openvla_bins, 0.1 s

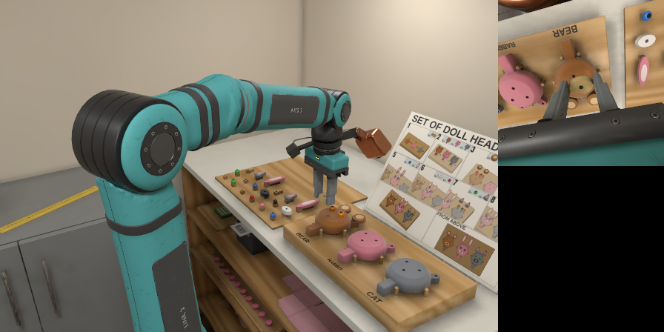R 184 73 1126, 3 91 41, -48 -35 80, 37. Base. Camera 666, -3 -91 -41

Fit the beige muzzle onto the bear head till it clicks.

129 129 127 128 128 128 72 128 128 128
